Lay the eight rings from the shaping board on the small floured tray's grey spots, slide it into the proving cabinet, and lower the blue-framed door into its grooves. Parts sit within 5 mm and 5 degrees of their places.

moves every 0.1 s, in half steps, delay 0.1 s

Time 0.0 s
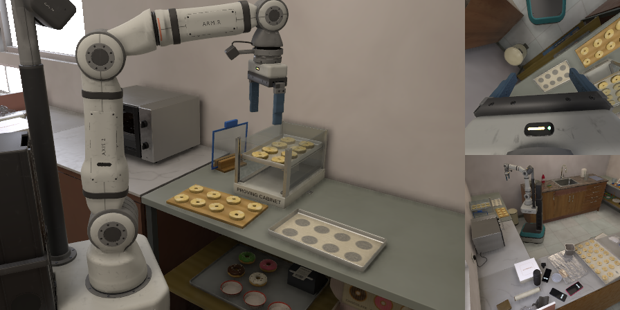C521 R521572497501600500462500593110e431534481

hold
R500494500
R500482500e500482500
R500466500e500464500
R500452500e500456500
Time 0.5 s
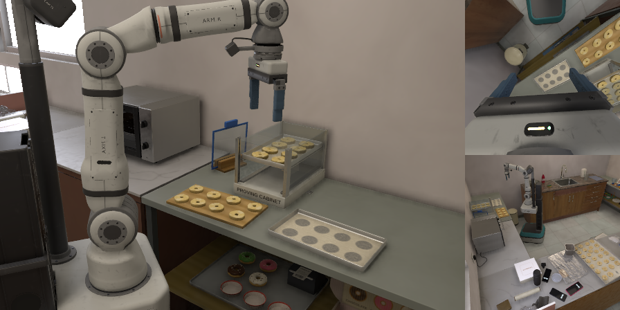C521 R521568497501600500462500593110e432531481

R500448500e502458501
R500452500e502458501
R500458500e500458500
R500464500e498458499
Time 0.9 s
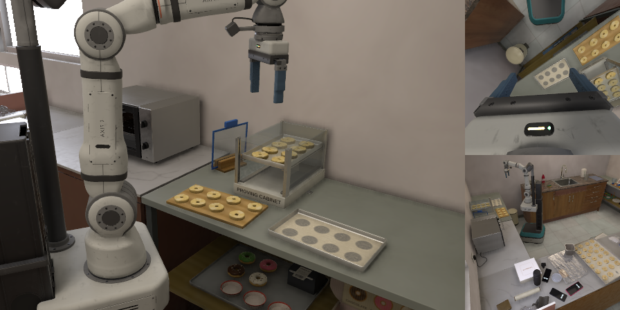C521 R521559497501600500462500593110e432524481

R500474500e496460500
R500488500
hold
hold
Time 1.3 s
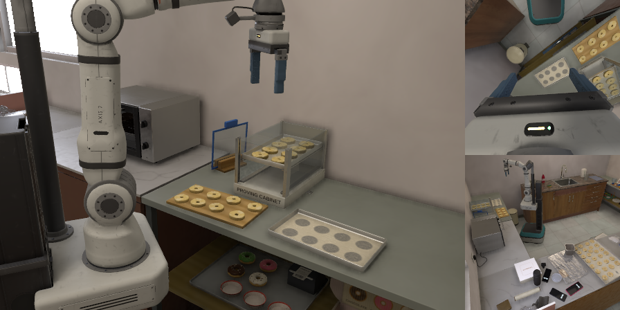C521 R521554497501600500462500593110e431516481

hold
hold
B498500504
B494500515
B488500532
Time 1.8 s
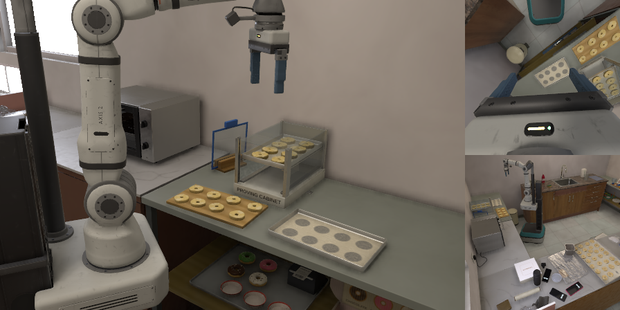C521 R521554497501600500462500593110e431516480

R496498500 B483499551
B478500568
R498500503 B474499583
B472499594
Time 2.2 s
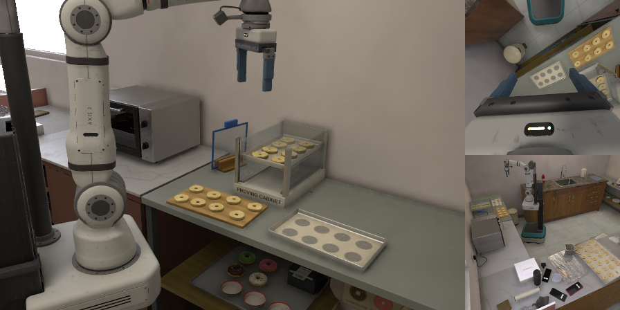C521 R512554502501600500455500589110e424516478

R498498499 B471499602
R501500503 B472499606
R499500502500498500500 B474498605
B478498599
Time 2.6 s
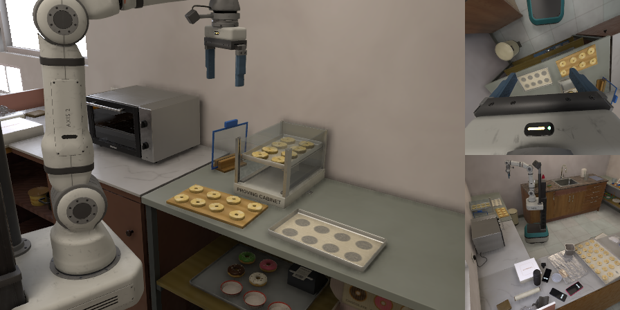C521 R494554514501600500439500579110e412516474

B482497589
R503502502 B485495569
B491496547
R503500502500502500500 B499496528
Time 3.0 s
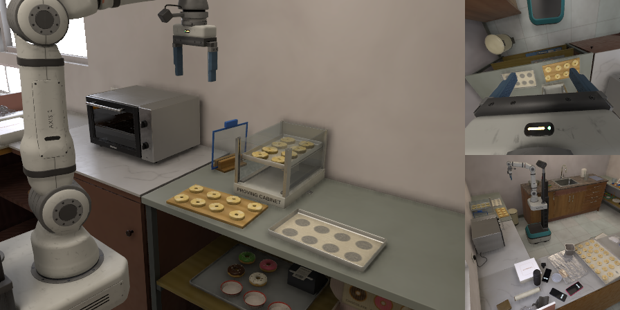C521 R476554525501600500425500566110e404516471

B506495519
R505500496 B515495523
B523495534
R501502505 B532496548
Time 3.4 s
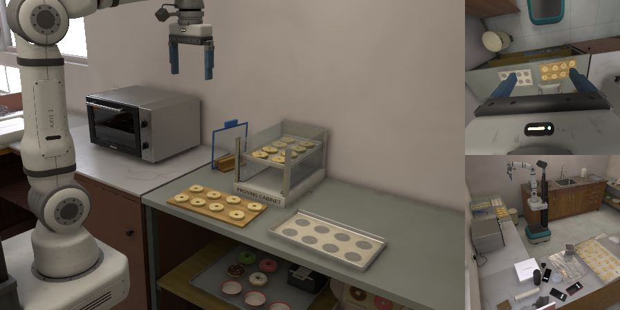C521 R476554529501600500423500564110e405516474

B539498562
R501500503 B544499572
B547501577
R499500502 B549502579
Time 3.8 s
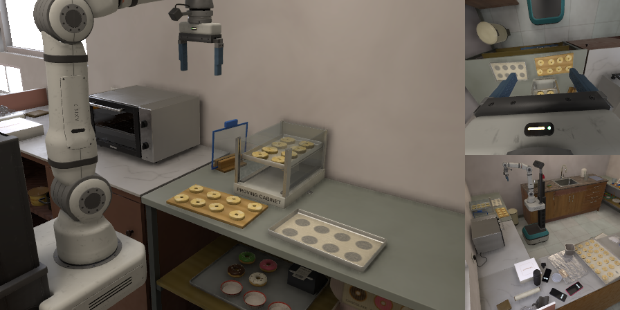C521 R481554551501600500418500557110e416516491

B548503578
B545504574
B540505567
B533507555
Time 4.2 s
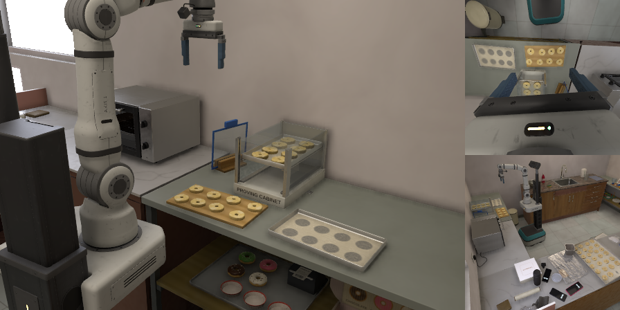C521 R480554576501600500412500547110e423516505

B524507541
B514508523
R501498494
hold
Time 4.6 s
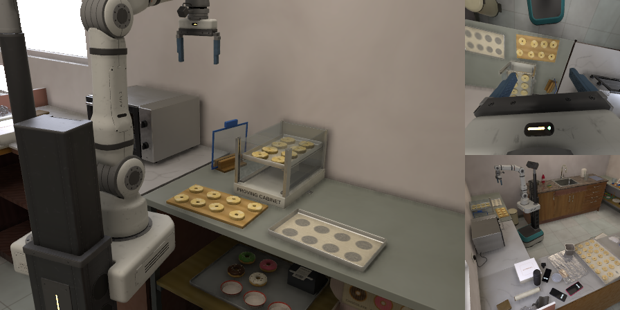C521 R476554592501600500407501536110e427516516

hold
hold
hold
hold
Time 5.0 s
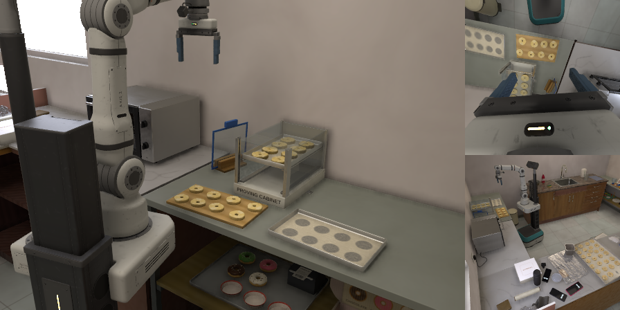C521 R476554592501600500407500536110e427516515

hold
hold
R500502500 B500500500
R505512499
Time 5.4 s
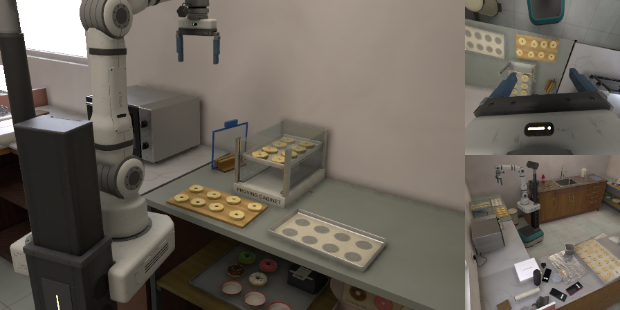C521 R476554591501600500407500536110e426516515

R511524497500502500496
R523546500
R531566499500504500493
R536580493500506500500
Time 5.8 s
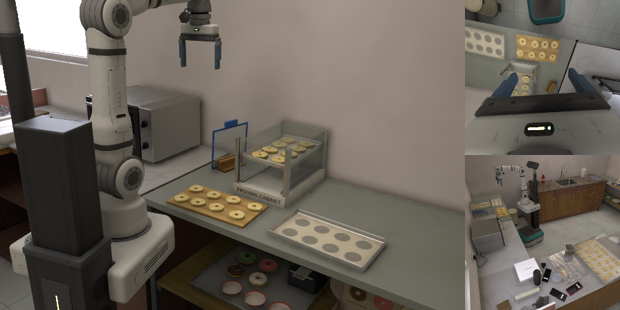C521 R479562591500600500407500537103e427516515

R541588494500506500496
R544594496500504500500
R542596495500504500496
R542594495500506500500
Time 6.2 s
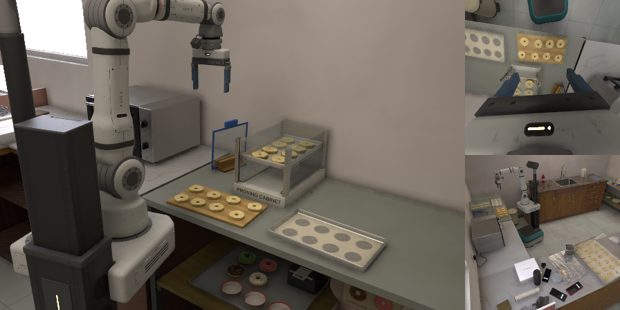C521 R488581590500600500409500541095e430517519

R542592495501506498496
R544594496501506498500
R543594493500506500496
R542594495500506500500
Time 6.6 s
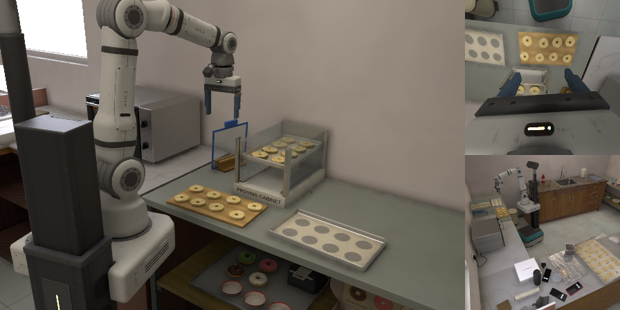C521 R497599589500600501410500544091e435517524

R544594496500506500496
R542594495
R542594495499504497496
R544594496499506497500
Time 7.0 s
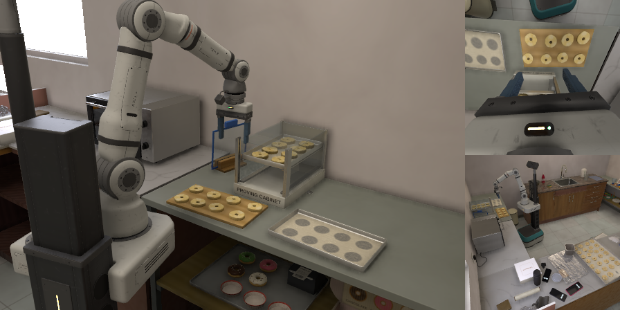C521 R506620588499600500412499548083e445520532

R542594495500506500496
R542594495500506500500
R542594495500506500496
R542594495501506498500
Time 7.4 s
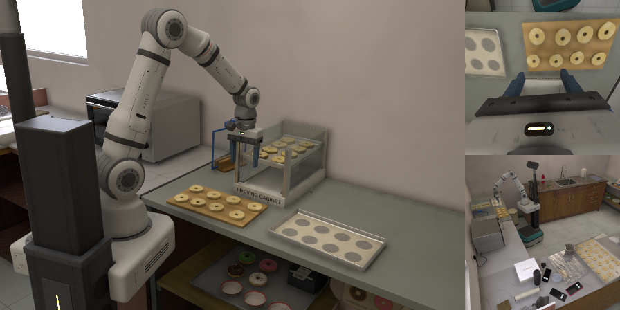C521 R517644587500600500415500552071e462528543

R541594494501506498497
R533588496
R522576499500504500500
R512554500500504500500
